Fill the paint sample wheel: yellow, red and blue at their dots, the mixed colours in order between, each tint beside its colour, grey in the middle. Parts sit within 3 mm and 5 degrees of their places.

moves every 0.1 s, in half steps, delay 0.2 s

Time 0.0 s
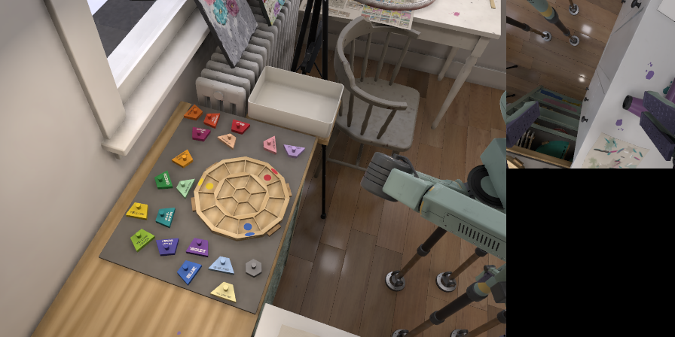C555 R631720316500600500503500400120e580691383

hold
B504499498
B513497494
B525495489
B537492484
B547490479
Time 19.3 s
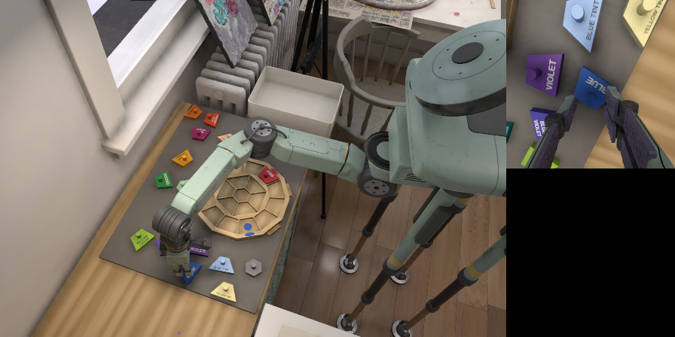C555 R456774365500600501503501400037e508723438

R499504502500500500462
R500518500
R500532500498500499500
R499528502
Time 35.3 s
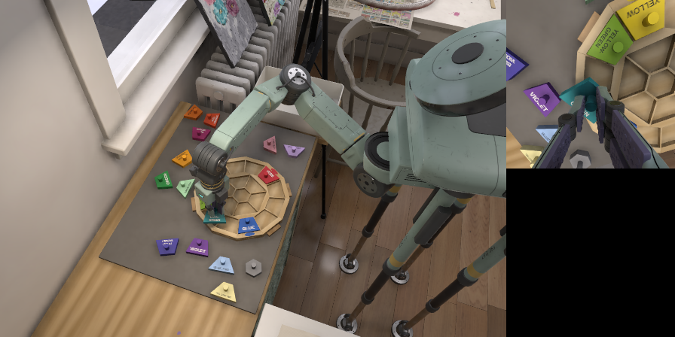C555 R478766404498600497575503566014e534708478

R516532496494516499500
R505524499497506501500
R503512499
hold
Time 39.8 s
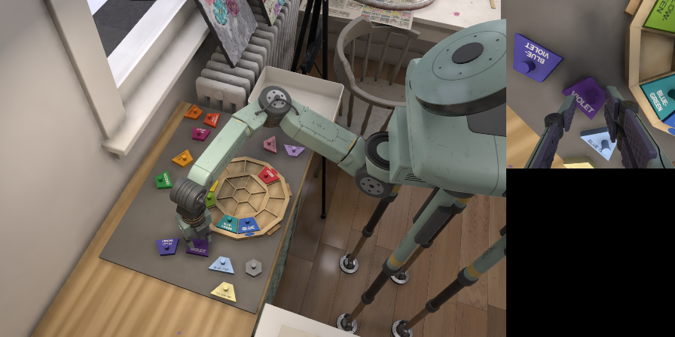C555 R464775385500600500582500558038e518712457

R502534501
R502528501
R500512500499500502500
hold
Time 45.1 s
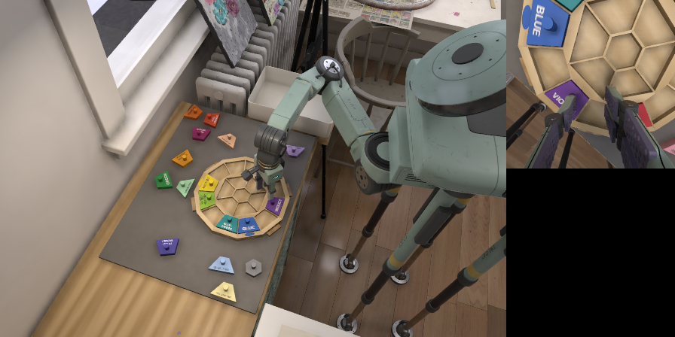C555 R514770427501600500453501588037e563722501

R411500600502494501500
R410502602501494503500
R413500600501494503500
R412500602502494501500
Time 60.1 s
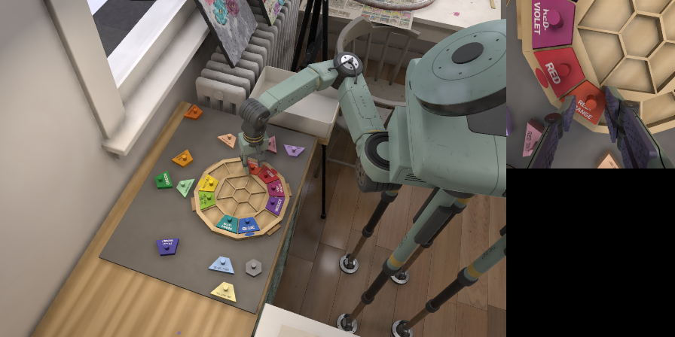C555 R506774452500600500405500469038e579720505

R465486544506490501500
R448494565508486502500
R434498580510484503500
R429500588510482506500
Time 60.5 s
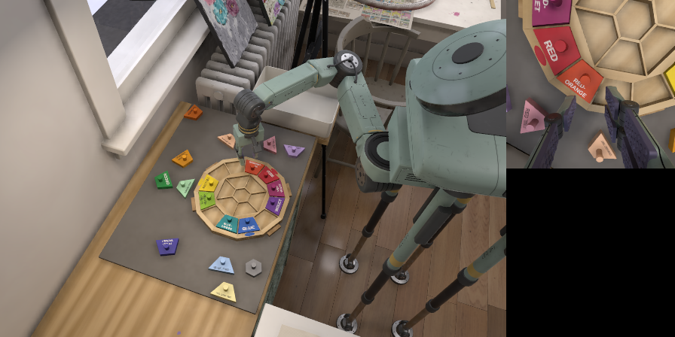C555 R500770459499600503407500464038e578718505

R428500590510480506500
R427500589512480507500
R427500589512480507500
R428502590511480509500
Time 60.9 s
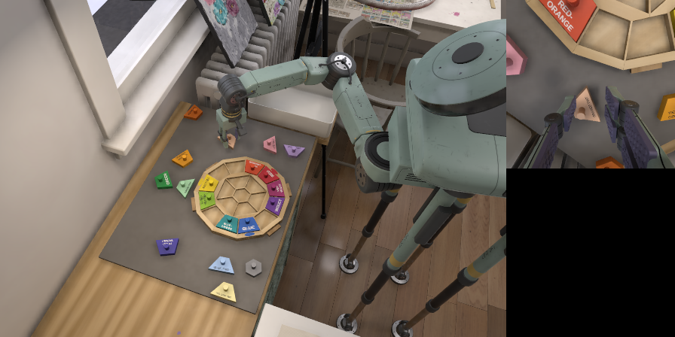C555 R485769479495599509413500451038e573719504

R429502588511480509500
R426500591511480509500
R427500589511480509500
R432504583510482511500
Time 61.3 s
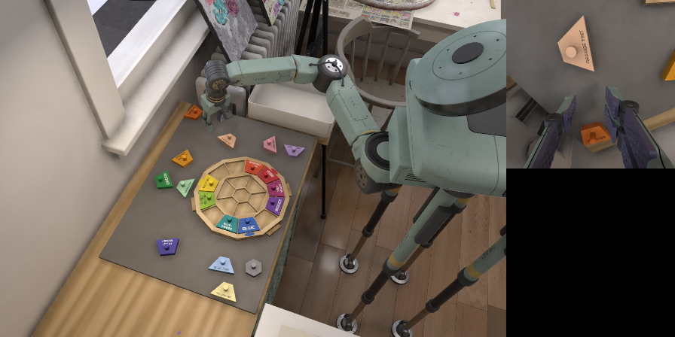C555 R468769501488598516422500437038e564721502

R437510575508484510500
R453516556508488507500
R469514537506492506500
R481510521504496505500
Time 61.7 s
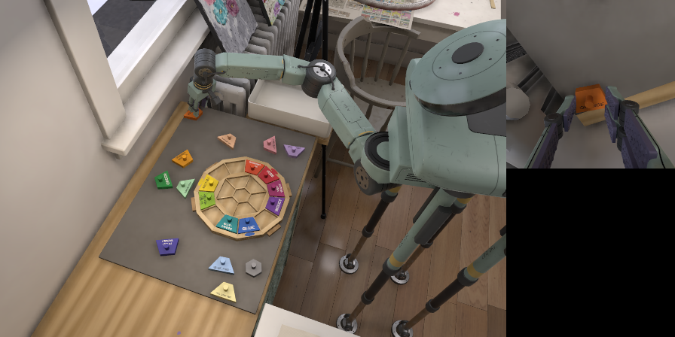C555 R455771517481596519430500429038e556724499

R491506507502498504500
R499502502
hold
hold
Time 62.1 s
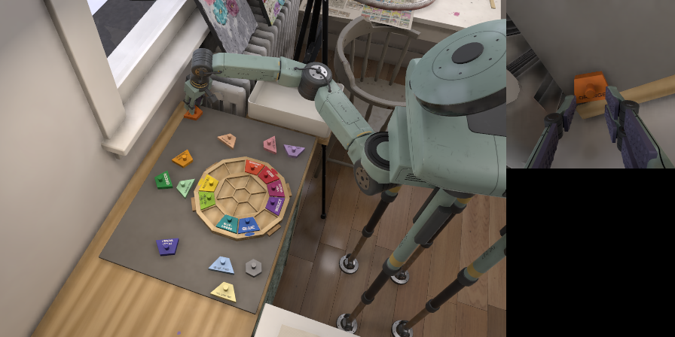C555 R453773519479596520431500427038e555725498

R498520499500500500462
R501538498
R501534498
R500514500
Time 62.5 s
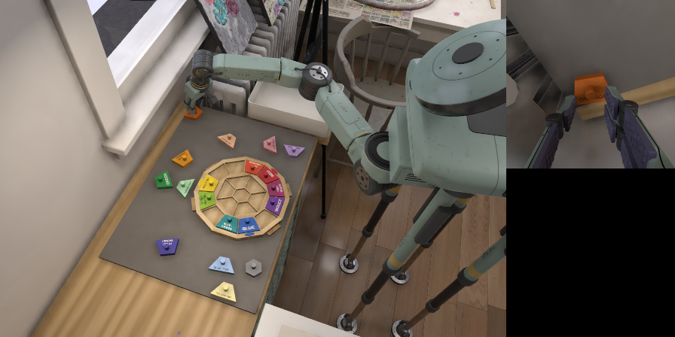C555 R453776519479596520431500427034e555726499

hold
hold
hold
R500498500
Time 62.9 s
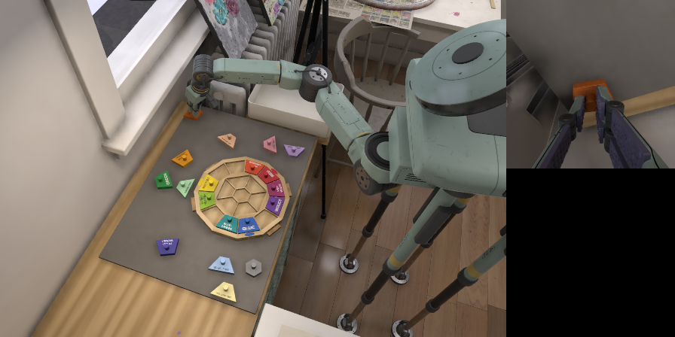C555 R453779519479596520431500427013e556728499

R500488500
R501474498
R505458491500502500500
R512450479500508500500
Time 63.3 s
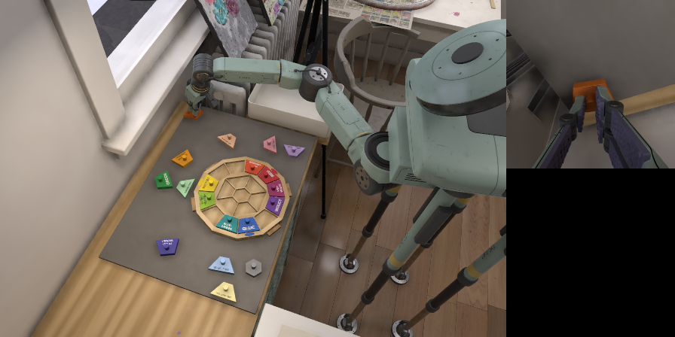C555 R453777519479596520431500427012e556727499

R525456457500516500500
R541468434500524500500
R552480417499530497500
R560490403499536497500e520484505
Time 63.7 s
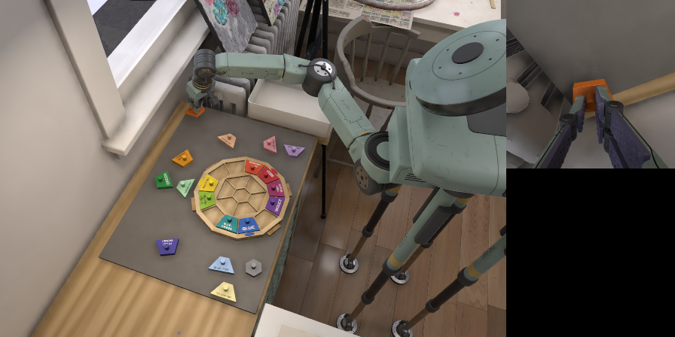C555 R457768512480595522425500433012e558722499

R562498399498538499500e519486504
R561502401498538499500e512482500
R561500401498536499500e500482496
R562500395501538498500
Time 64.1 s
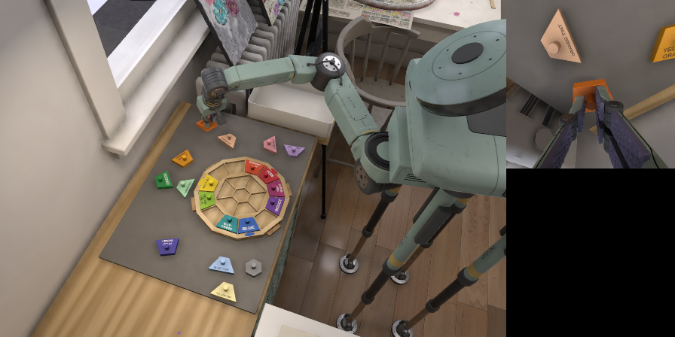C555 R469766492486595527411500455012e564717500

R562502395501538498500
R559502400503536499500
R557502408504534500500
R548506422504528500500
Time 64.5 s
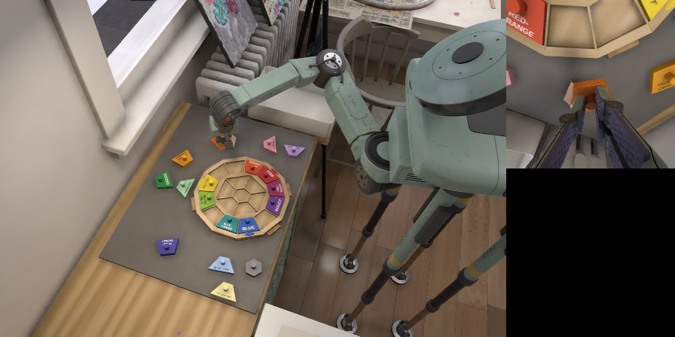C555 R482766469494595531402500481012e563713499

R535516444504520500500
R520528466504512500500
R510528483503508499500
R502520492502504501500
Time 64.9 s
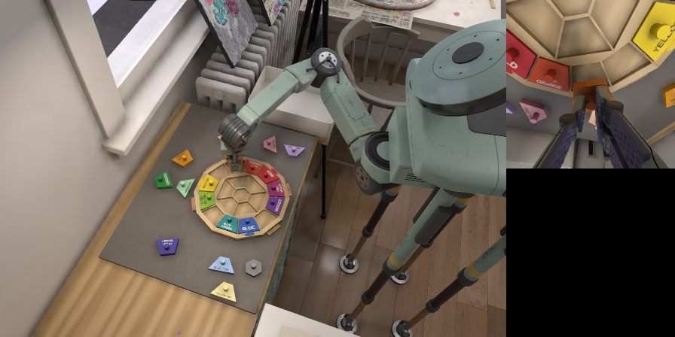C555 R491768455499593536400499499012e558709495

R501510498
hold
hold
hold
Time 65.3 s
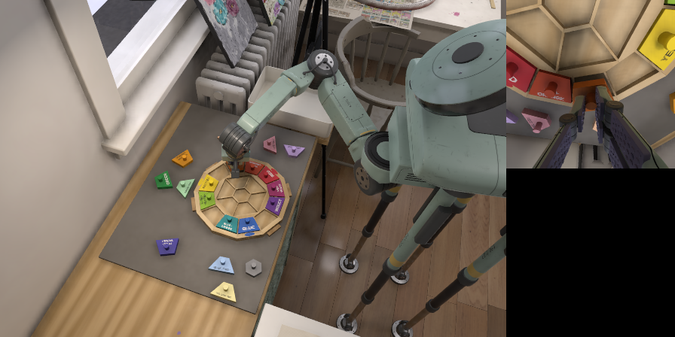C555 R492772453499593538400498502012e556710495

R499502497504500500500
R499502497510498499500
R500508496
R500512496
R500510496
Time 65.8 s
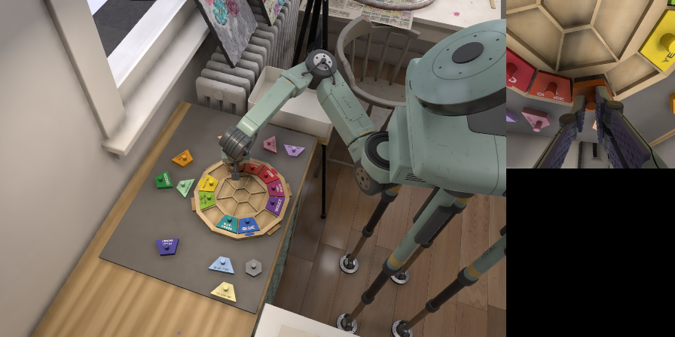C555 R492772453499591542400499501012e554709493

R500506496
R500510500491500499500
R500514504483500497500
R500510504485502498500
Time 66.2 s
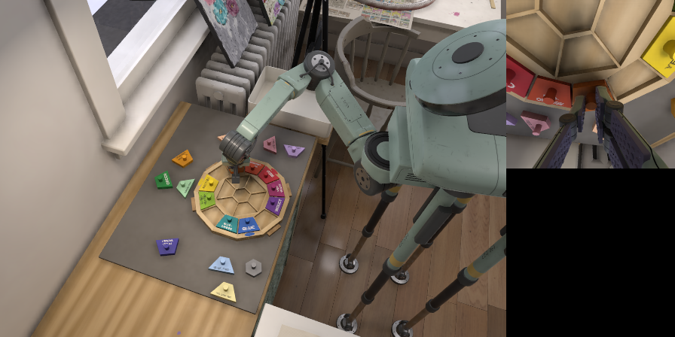C555 R492774452499591541400499501012e553709493

hold
hold
R501502498501500498525
R501500498
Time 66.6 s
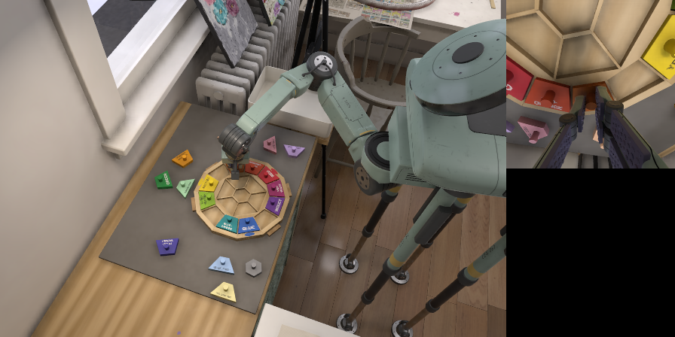C555 R492776453500594534400500501012e556712496

hold
R499496502
R499488502
R500480500
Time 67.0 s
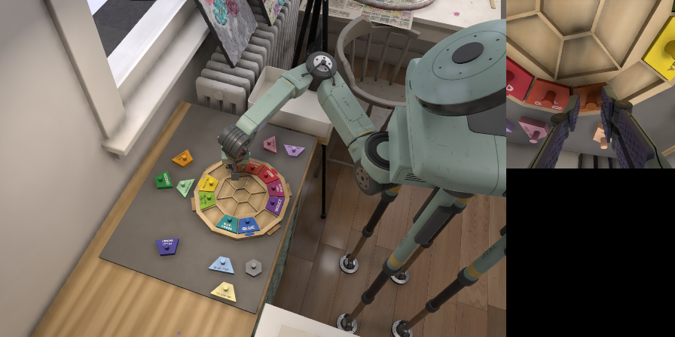C555 R492776453501594534400500501032e555712495

R495476501497500501500
R483474506496500500500
R458482512491498499500
R433492516486498501500
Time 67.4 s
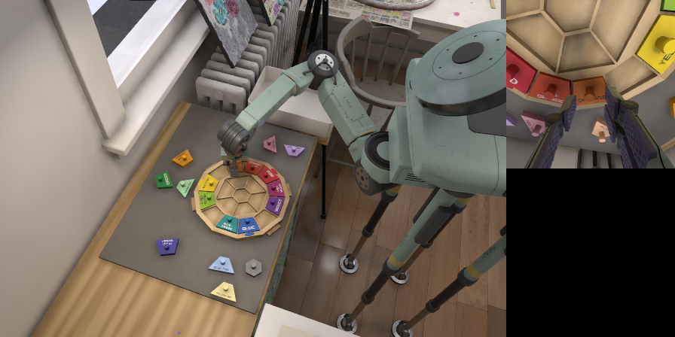C555 R490770453501595532400500501038e556711495

R411500522481498500500
R397502525478496501500
R391502527477496500500
R393502528478498501500
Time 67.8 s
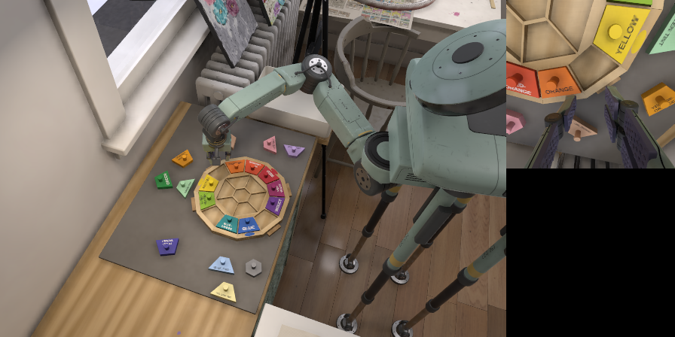C555 R475769457501598521400501500038e552714494

R404512525480498502500
R419522519483498502500
R442524512489498503500
R464520506494498503500
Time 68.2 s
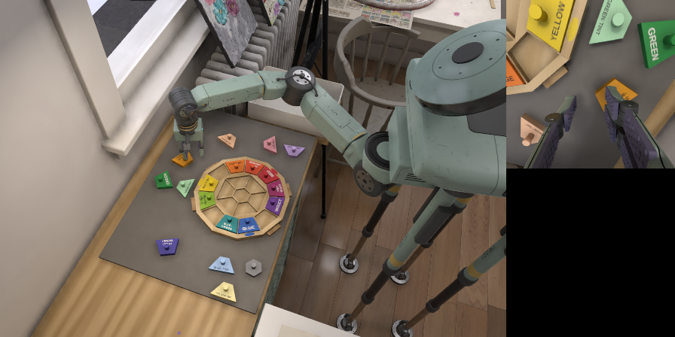C555 R452772464501600503400501498038e537722486

R484510504
R495504501
hold
hold
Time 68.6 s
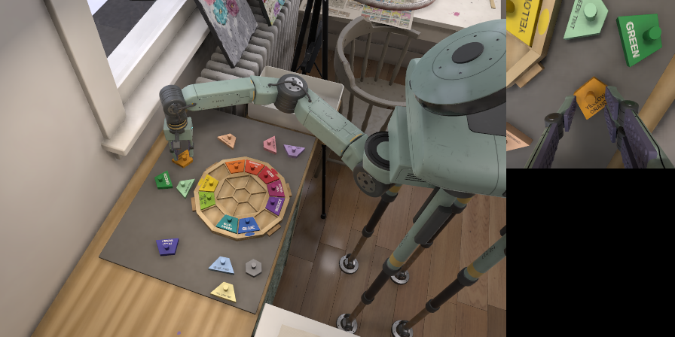C555 R447774465500600500400500497038e534724484

R500518500500500500462
R500534500
R502530501
R502512501
hold
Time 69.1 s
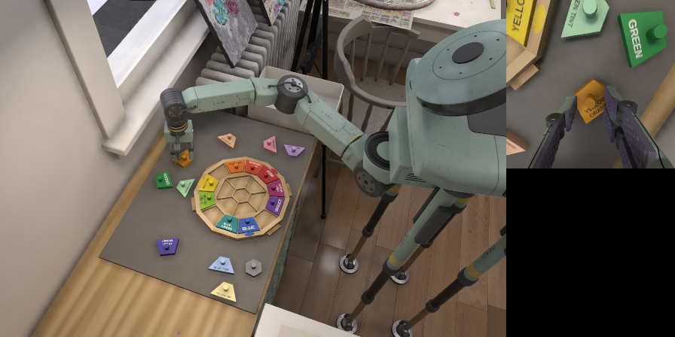C555 R447778464500600500400500497032e534726484

hold
hold
R498498499
R498488499
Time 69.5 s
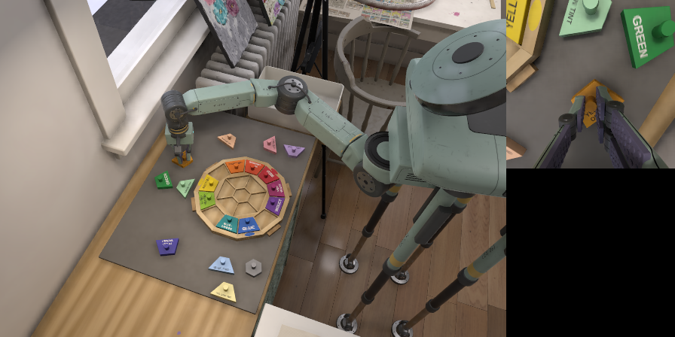C555 R447780465500600500400500497013e535727484

R501472498
R509456496
R521446492
R543450479500502500500
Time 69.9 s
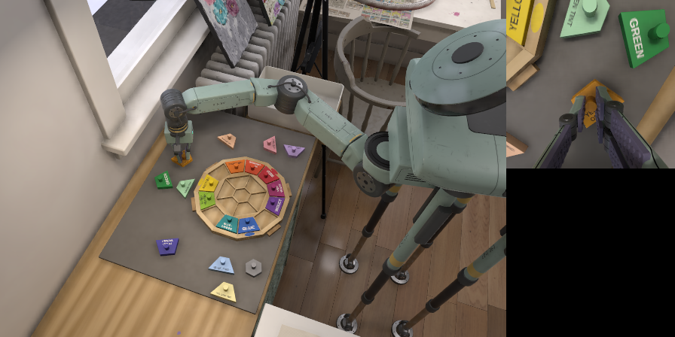C555 R447777464500600500400500497012e534725484

R566462467502502501500
R585480458502502501500e553494540
R596492452502504501500e557498541
R591500456503504502500
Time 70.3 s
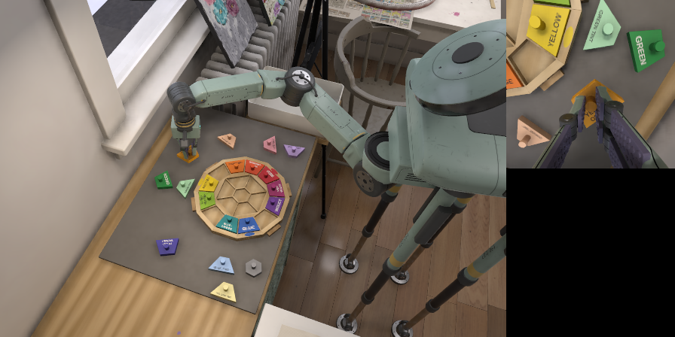C555 R456767460499600501400499498012e541720488

R581506462503502502500
R556518472503502502500
R533532483503502502500
R516532493
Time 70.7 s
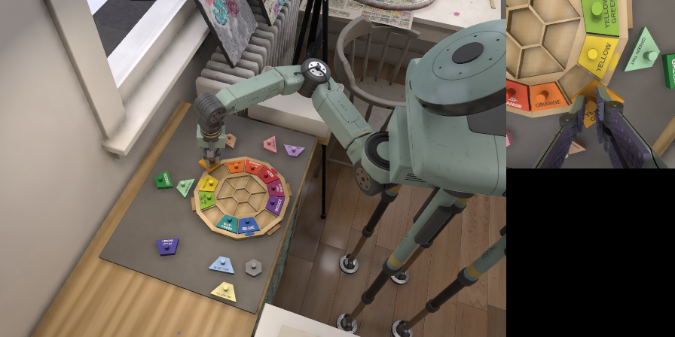C555 R474766451496600504400496500012e553719496

R506522497500500500500
R503512499
hold
R500502500
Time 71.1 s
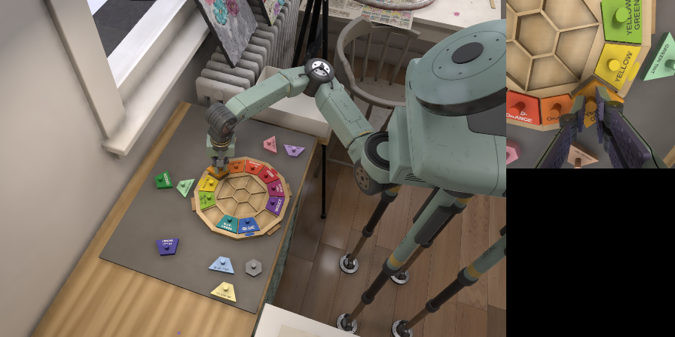C555 R479772448495600506400495500012e555721497

hold
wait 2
R501506498502500501500
R502512497
R504510498
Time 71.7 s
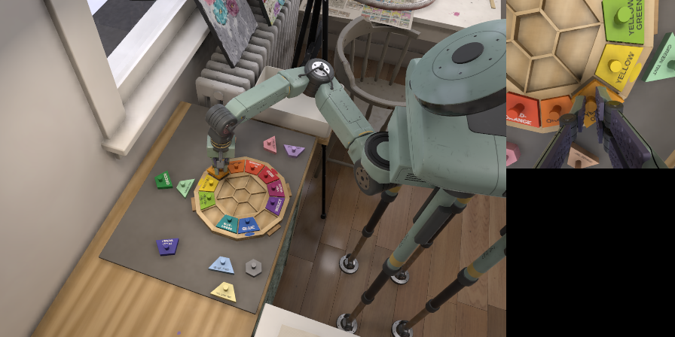C555 R479773448495600506400495500012e555721497

R504506498498498499500
R500510500492498493500
R496514502486500489500
R496510502
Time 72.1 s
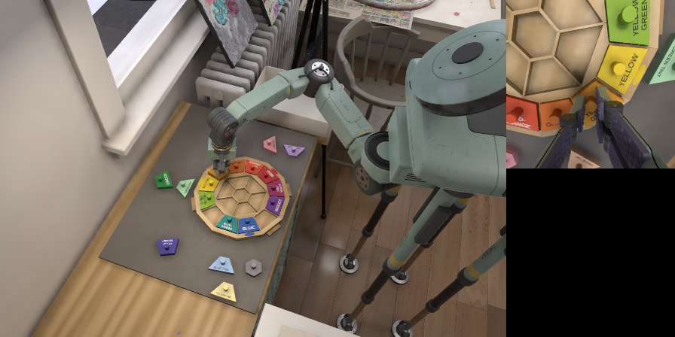C555 R480775448495600506400495500012e555722498

R499504502497500498500
hold
hold
hold
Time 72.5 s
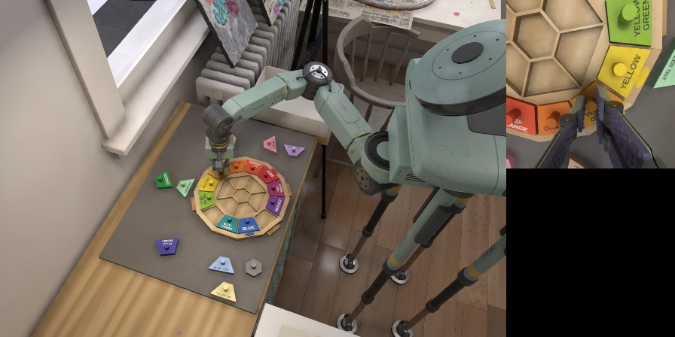C555 R479777448500600500400500500012e554725498

R500500500500500500525
R500498500
hold
R500496500
R500488500
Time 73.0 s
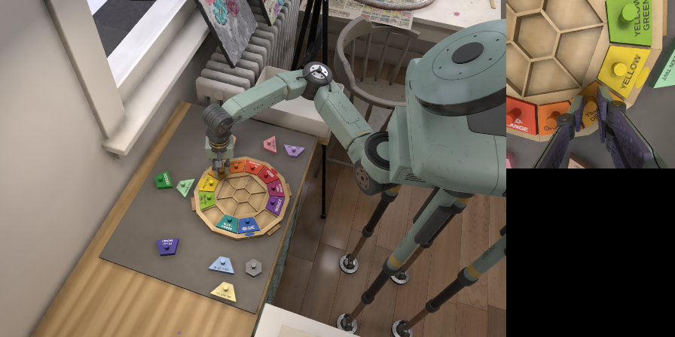C555 R479777448500600500400500500024e555724498

R498478499
R494472499503496499500
R482472499503490499500
R453480493506474501500
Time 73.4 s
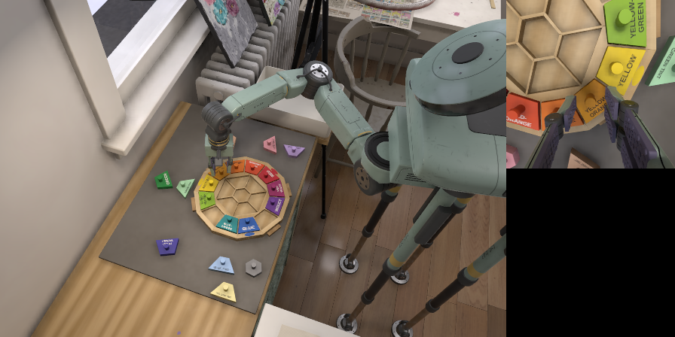C555 R479772448500600500400500499037e554722497

R424492490511458502500
R400498488512442503500
R387500487513434505500
R379500484516430509500
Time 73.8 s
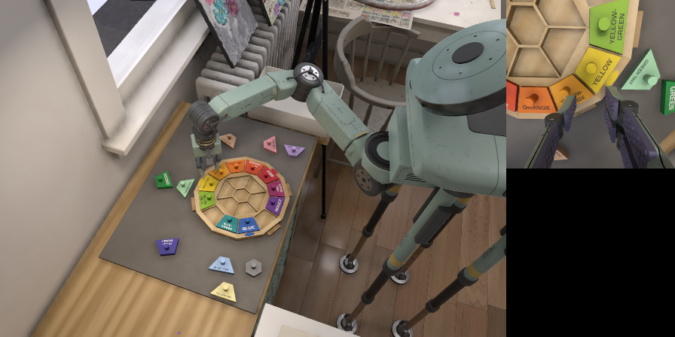C555 R467770447499600505403500476037e546720492

R379502484514430511500
R391508484512436512500
R409516488509448512500
R432518493506462510500
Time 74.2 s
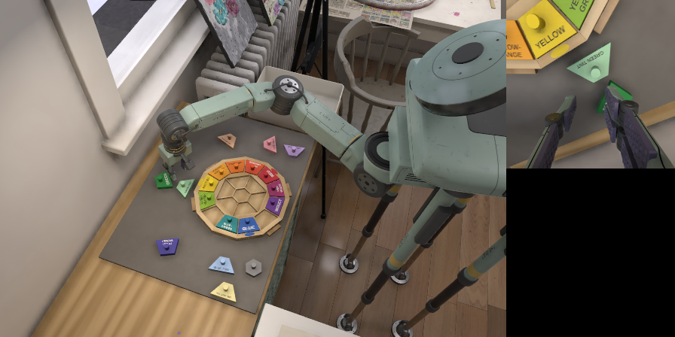C555 R439770443489599512431501428037e527721475

R459516494505476508500
R479510497
R493504500501496503500
hold
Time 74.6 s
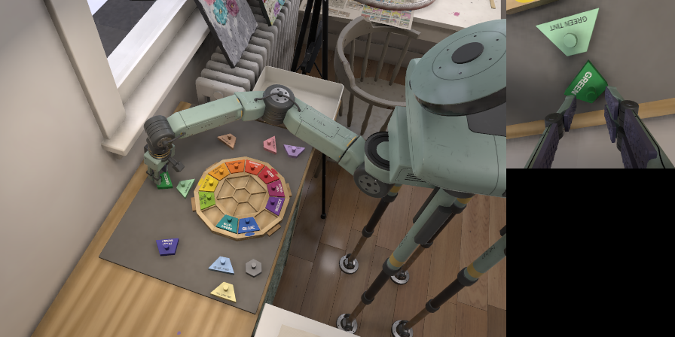C555 R429773442482598512446501416037e523723470

hold
R500520500499500502462
R500536500
R500532500
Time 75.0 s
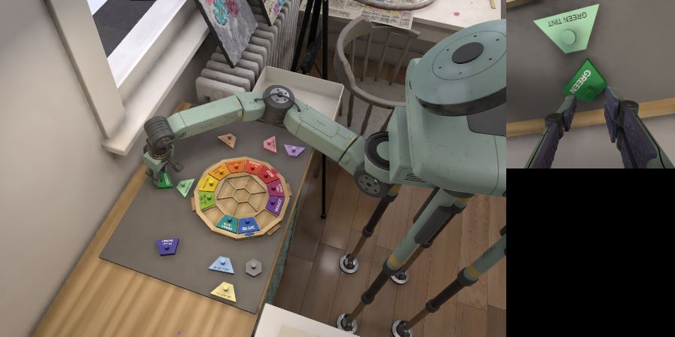C555 R429774442481597512447500415037e523723470

R500514500
hold
hold
hold
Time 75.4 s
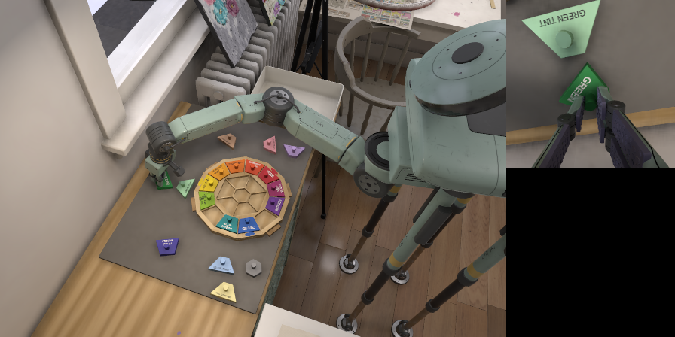C555 R429779442481597512447500415014e523726471

R500498500
R500488500
R500474500500502500500
R504458498500508500500
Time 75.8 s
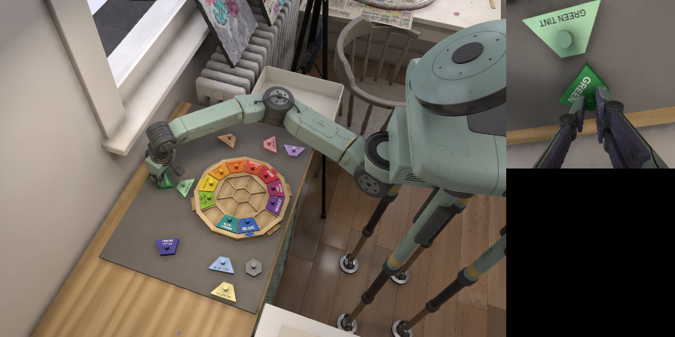C555 R429779442481597512447500415013e523726471

R511450493500518500500
R525454485500540500500
R537466477501560498500
R545480471501576498500
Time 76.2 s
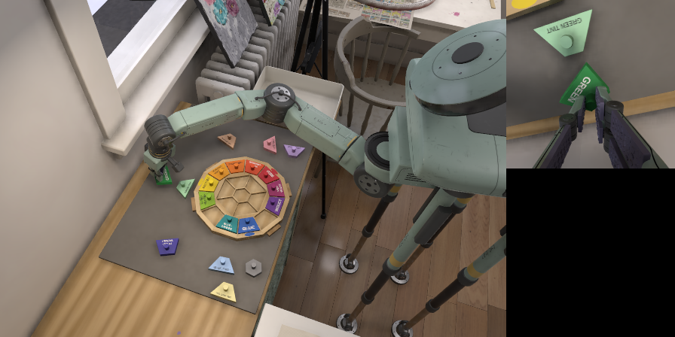C555 R432768441482597514434499425012e523720470

R552492468501586498500
R555498465500594500500
R555500465498594499500
R554502464499594497500e497480482
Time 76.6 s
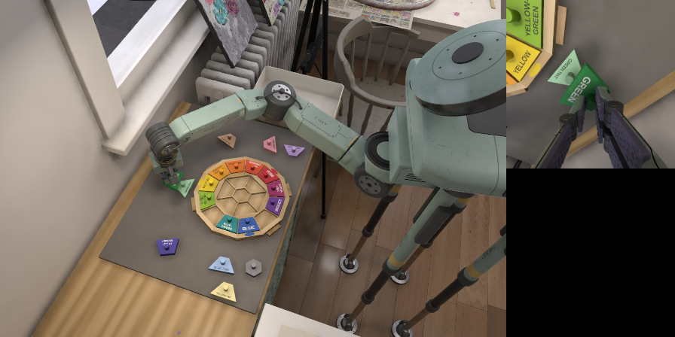C555 R441766435492597522405500469012e523717468

R554502464501592498500
R555498463500592500500
R556500464498594499500
R555500465498594499500
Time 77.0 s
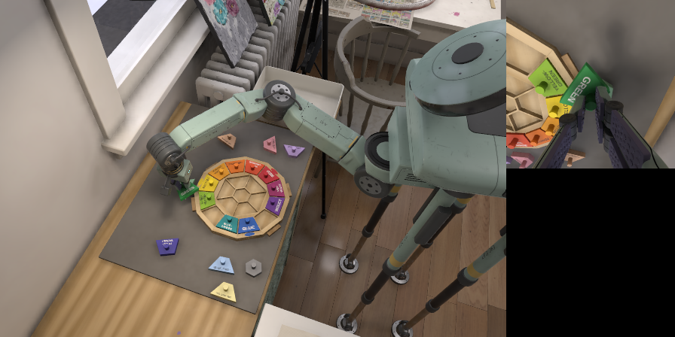C555 R453766427508597522407499538012e522713464

R551500465497594498500
R553498462496596500500
R552500463495594501500
R547502467492584502500
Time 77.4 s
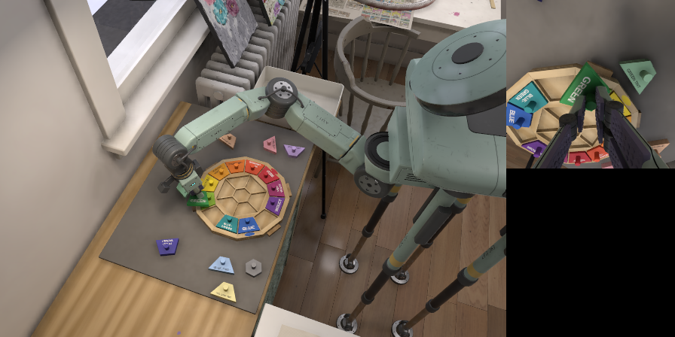C555 R466766417520598508462500593012e525712468

R542506472491574504500e531502542
R528516480492552505500e525510536
R516526489494532503500e517514526
R506526494496516502500e509514517
